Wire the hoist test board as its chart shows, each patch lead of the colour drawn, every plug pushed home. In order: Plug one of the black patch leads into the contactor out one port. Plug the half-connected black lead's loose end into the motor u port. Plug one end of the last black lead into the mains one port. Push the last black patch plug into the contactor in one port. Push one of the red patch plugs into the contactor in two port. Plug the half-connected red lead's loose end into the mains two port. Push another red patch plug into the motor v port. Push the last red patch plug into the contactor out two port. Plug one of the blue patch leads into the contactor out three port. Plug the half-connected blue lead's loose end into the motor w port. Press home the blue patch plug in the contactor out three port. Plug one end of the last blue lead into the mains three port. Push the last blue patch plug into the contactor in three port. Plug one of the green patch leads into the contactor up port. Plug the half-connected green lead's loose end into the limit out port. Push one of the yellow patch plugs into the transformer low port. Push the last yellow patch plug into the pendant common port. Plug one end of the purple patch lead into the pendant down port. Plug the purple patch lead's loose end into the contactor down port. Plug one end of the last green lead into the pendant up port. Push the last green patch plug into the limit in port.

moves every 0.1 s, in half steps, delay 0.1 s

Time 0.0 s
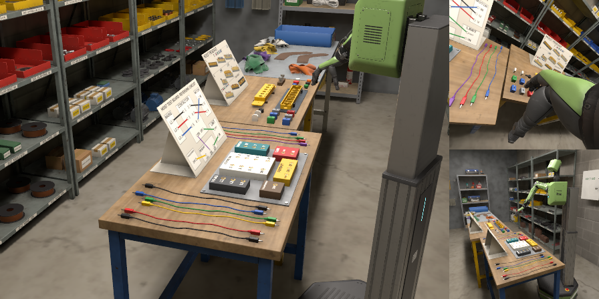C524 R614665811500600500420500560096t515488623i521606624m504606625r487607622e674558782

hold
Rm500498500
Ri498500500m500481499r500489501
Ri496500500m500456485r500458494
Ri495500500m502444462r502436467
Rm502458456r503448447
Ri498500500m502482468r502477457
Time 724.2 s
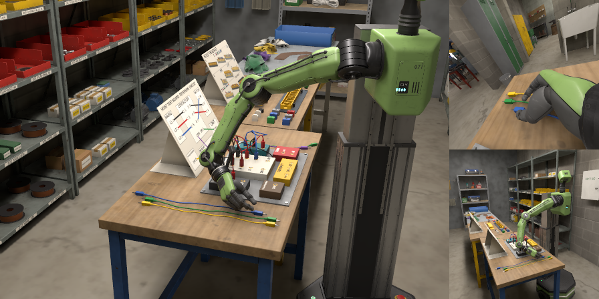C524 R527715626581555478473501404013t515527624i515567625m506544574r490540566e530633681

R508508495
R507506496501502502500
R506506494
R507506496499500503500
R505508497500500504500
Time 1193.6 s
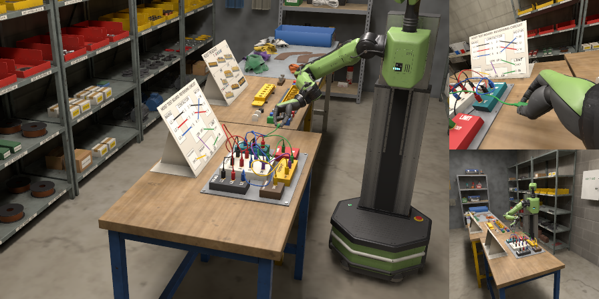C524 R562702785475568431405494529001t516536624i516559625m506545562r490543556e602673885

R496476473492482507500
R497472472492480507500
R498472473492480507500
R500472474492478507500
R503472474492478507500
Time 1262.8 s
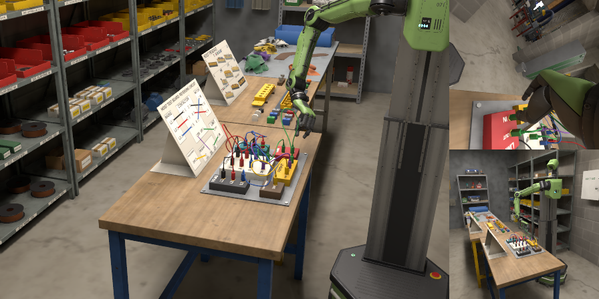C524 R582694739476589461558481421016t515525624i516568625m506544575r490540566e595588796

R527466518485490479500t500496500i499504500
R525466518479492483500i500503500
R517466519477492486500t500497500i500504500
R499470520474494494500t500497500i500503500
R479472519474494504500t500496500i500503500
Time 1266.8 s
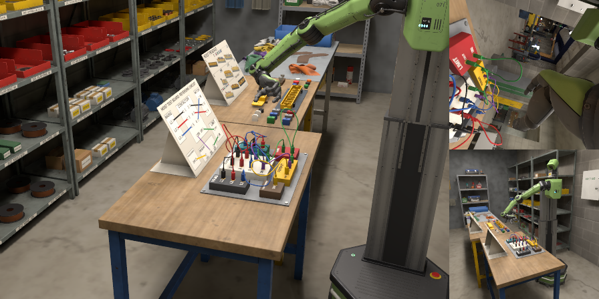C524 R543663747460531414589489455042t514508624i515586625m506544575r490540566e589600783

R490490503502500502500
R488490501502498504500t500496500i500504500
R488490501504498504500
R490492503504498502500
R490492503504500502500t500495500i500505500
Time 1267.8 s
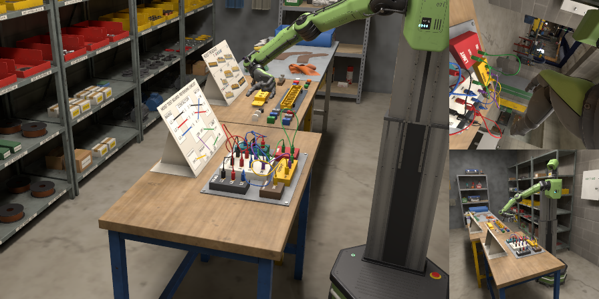C524 R537658748460534415590495456060t514496625i515598625m506544575r490540566e585596782

R490490501502500504500t501493499i501506499
R490490501504498502500
R490490501504498502500t500495499i500504499
R490490501
R492492501502500502500
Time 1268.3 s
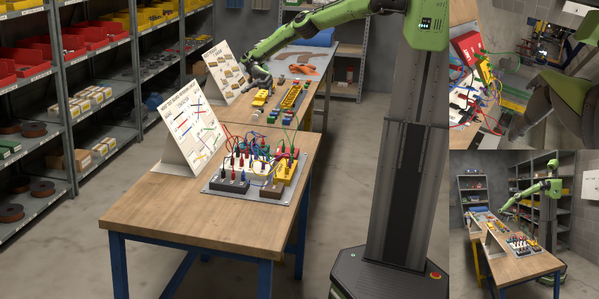C524 R534656749460534415590498457071t515488623i515604624m506544575r490540566e584594781

R492492501
R494494500502498502500
R496496500
hold
hold
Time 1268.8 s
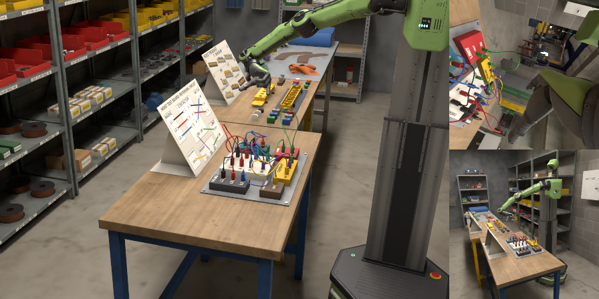C524 R533655749460535415591500458071t515487623i515604624m506544575r490540566e583593780

hold
hold
R500500500500500500500
hold
hold
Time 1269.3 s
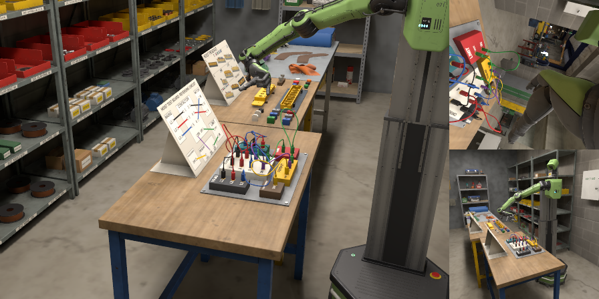C524 R532655749460535415591500458071t515487623i515604624m506544575r490540566e583593780

hold
hold
hold
hold
hold
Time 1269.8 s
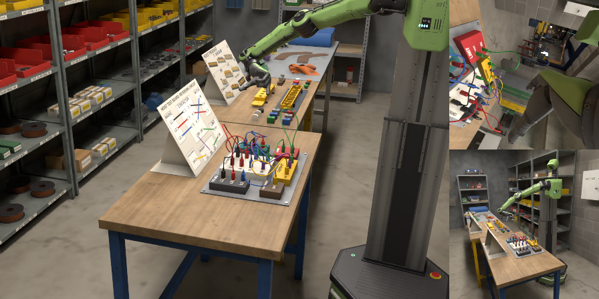C524 R532655749460535415591500458071t515487623i515604624m506544575r490540566e583593780

done
